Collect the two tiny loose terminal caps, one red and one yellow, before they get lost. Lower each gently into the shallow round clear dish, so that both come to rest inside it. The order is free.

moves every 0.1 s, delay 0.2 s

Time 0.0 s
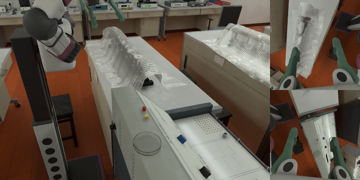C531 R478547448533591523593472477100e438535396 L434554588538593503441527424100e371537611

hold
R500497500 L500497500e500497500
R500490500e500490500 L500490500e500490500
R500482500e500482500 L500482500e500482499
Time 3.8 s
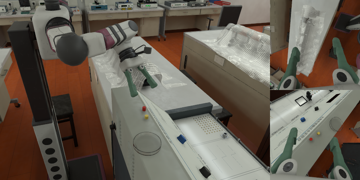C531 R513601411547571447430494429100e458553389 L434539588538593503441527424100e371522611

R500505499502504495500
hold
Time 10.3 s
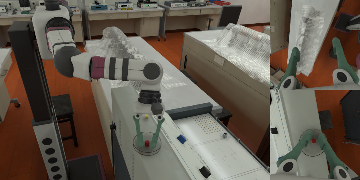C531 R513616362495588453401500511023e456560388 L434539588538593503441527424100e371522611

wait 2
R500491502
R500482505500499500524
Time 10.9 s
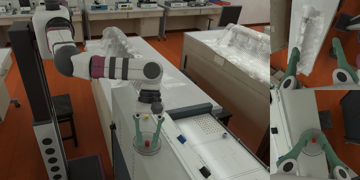C531 R513613362495588453401500510023e456556388 L435539588538593503441527424100e371522611

R501485533494489499500
R501491535493486499500
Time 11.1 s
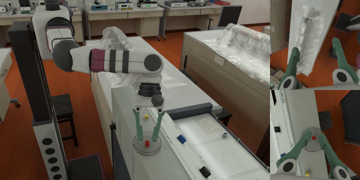C531 R513609367498587451400501506023e455550388 L435539588538593503441527424100e371522611

R502496533493485499500
R503499529493485499500
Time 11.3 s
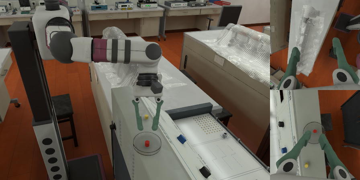C531 R513605376505584445400502493036e455546389 L434539588538593503441527424100e371522611

R503500526493486498500
R502501525493486498500
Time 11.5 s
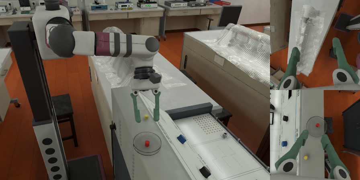C531 R513605381511581442401502485047e455546389 L434539589538593503441527424100e371522611

R502501524493485499500
R502501523493485499500
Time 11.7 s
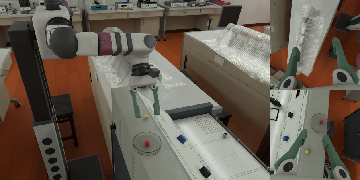C531 R514605388521577439404503471047e456548389 L435539588538593503441527424100e371522611

R502502521494487499500
R502503517495489499500
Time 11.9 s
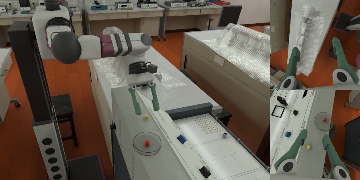C531 R514605394528573438408501460047e456552388 L434539588538593503441527424100e371522611

R502502509497493499500
hold
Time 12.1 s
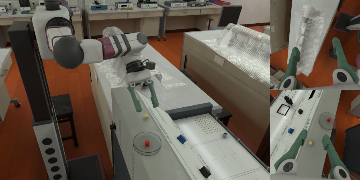C531 R515606397533571438411501454047e457556388 L434539588538593503441527424100e371522611

hold
hold
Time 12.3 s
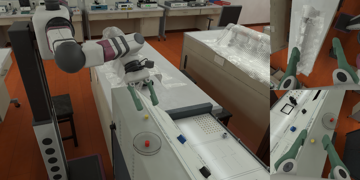C531 R515606398536569438413500450047e457557388 L434539588538593503441526424100e371522611

R499510500497496499482
R499519500495492498500
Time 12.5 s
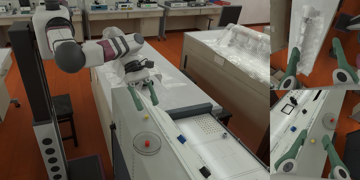C531 R515606398536569438413500450047e457556388 L434539588538593503441527424100e371522611

R500520501496493498500
R500517501498495498500
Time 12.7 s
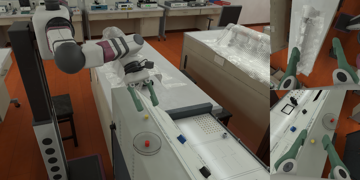C531 R515610398541566437417500445047e456560387 L434539588538593503441526424100e371522611

R500512500
R500508500500499500477
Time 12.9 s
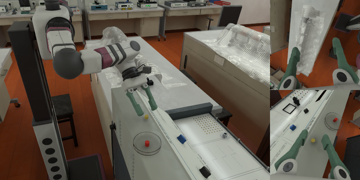C531 R515614398544565438419500442033e454564387 L434539588538593503441527424100e371522611

R500504500500500500500
R500502500
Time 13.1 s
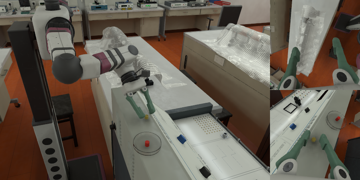C531 R515616398545564438419500441028e454566387 L434539588538593503441527424100e371522611

hold
hold
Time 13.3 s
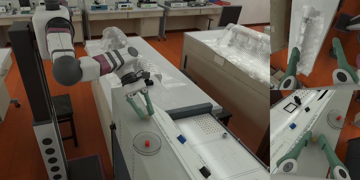C531 R515617398545564438419500441013e454567387 L434539588538593503441527424100e371522611

hold
R500491498500502500497
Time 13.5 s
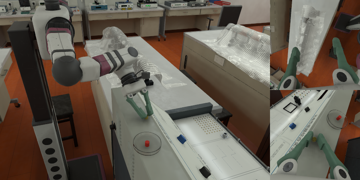C531 R515617398545564438419500441013e454567387 L434539588538593503441527424100e371522611

R499483494500504500497
R498481483500508500497
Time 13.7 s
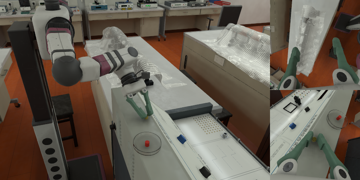C531 R515615398544564437418500442013e454565387 L434539588538593503441527424100e371522611

R497483471500513500506
R496488463500515500500
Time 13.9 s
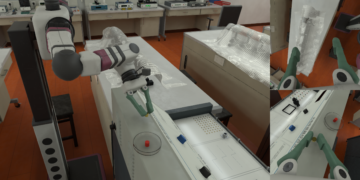C531 R515611394541564435415500447012e455558387 L435539588538593503441527424100e371522611

R496494458500516500500
R496498459500515500500
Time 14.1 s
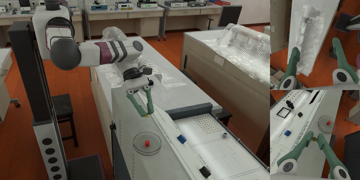C531 R514608387533564431410500457012e454550388 L434539589538593503441527424100e371522611

R496501464500513500500
R497503473499510500500
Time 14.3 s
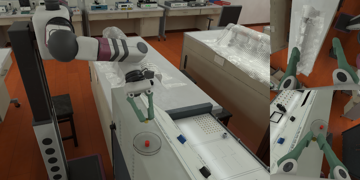C531 R513608375523565427404500470012e454547388 L434539588538593503441527424100e371522611

R498504482499507500500
R499502491499504500500
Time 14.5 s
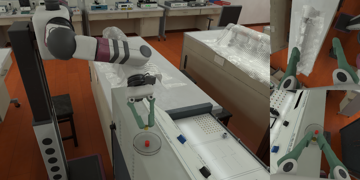C531 R512608371518564426403500476012e454548388 L435539588538593503441527424100e371522611

R499501498
R499500501500500500500
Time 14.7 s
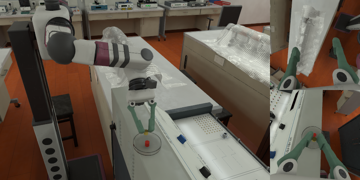C531 R512609368516564425402500480012e453550387 L435539588538593503441527424100e371522611

hold
hold
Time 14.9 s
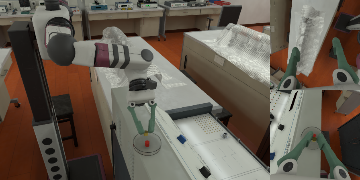C531 R512609368516564425402500480012e453550387 L434539588538593503441527424100e371522611

R501506500
R501512500
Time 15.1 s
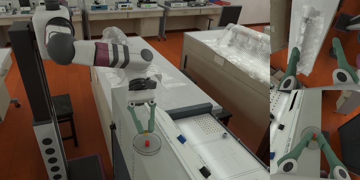C531 R512609368516564425402500480012e453550387 L434539588538593503441527424100e371522611

R501514500
R501512500
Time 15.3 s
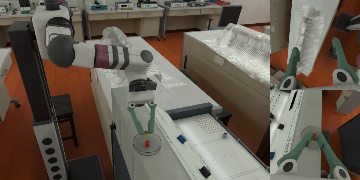C531 R512612369515564425402500480012e453554387 L434539588538593503441527424100e371522611

R500508500
R499504500500500500511
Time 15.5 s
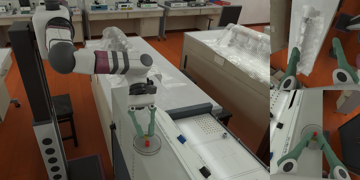C531 R512615368516564425402500480012e453558386 L435539588538593503441527424100e371522611

hold
hold
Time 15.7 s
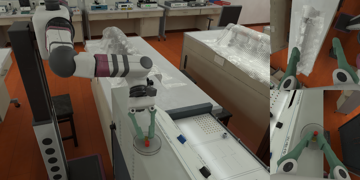C531 R512616368516564425402500480012e453559386 L435539588538593503441527424100e371522611

hold
hold
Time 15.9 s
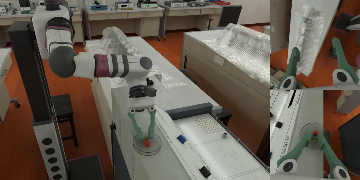C531 R512616369516564425402500480023e453559386 L434539588538593503441527424100e371522611

hold
hold
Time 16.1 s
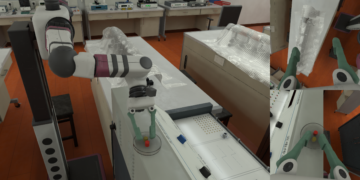C531 R512616368516564425402500480023e453559386 L434539588538593503441527424100e371522611

hold
R500491500
R500481502500500500540
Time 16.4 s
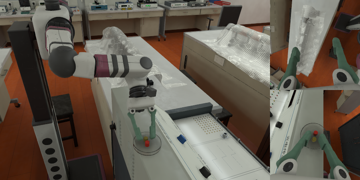C531 R512616368516564425402500480023e453559386 L434539588538593503441527424100e371522611

R499472506500500500540
R497468512501500500540
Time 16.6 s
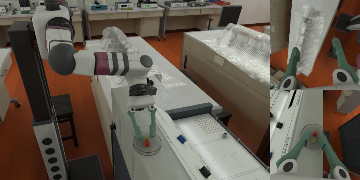C531 R512610369516564425402500480023e453554387 L435539588538593503441527424100e371522611

R495469521500500500540
R494474528500500500540
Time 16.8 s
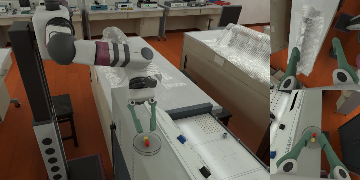C531 R512605371516565425402500479028e454544389 L435539588538593503441527424100e371522611

R495481527500500500540
R496488521500500500540
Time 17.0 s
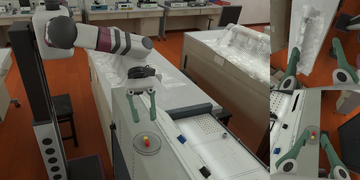C531 R510599377516564425402500479044e455537392 L434539588538593503441527424100e371522611

R498495511500500500540
R500500502500500500538
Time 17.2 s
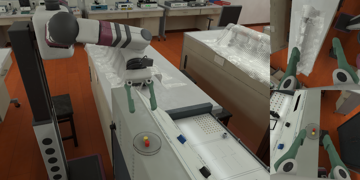C531 R509595383516564425402500479066e455539391 L434539589538593503441526424100e371522611

R500501499
hold
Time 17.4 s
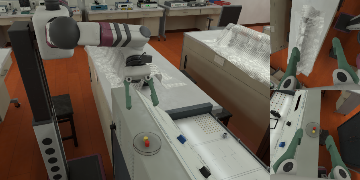C531 R509595383516564425402500479080e456541390 L434539588538593503441527424100e371522611

hold
hold
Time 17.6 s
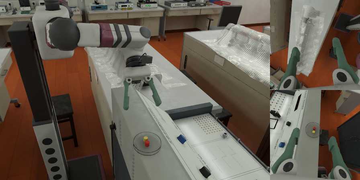C531 R509596383516564425402500479100e456540390 L435539588538593503441527424100e371522611

hold
hold
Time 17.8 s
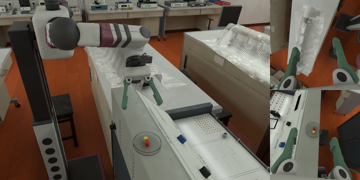C531 R509595383516564425402500479100e456540390 L434539589538593503441527424100e371522611

hold
hold
